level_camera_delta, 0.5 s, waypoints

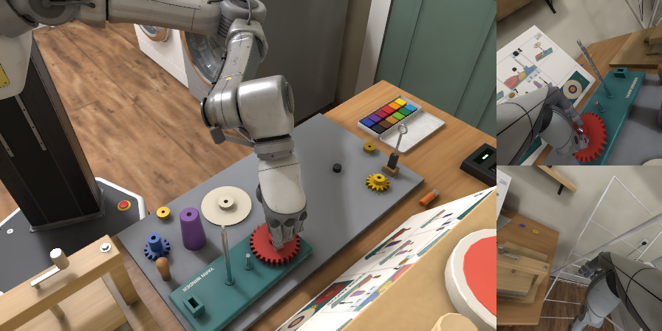R -492 361 276, 0 100 0, 27 0 -96, 104, tips 9 -10 133, 25 112 135, 7 113 135, -11 113 131. L 28 593 415, 0 100 -1, -24 1 97, 9, tips 15 -32 134, 17 -65 136, 7 -48 68, -11 -47 60. Camera 651, -2 71 70, 100 3 0

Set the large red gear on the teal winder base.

R500500500 L524474517500500500509t499507500i499491500m500501503r500501503
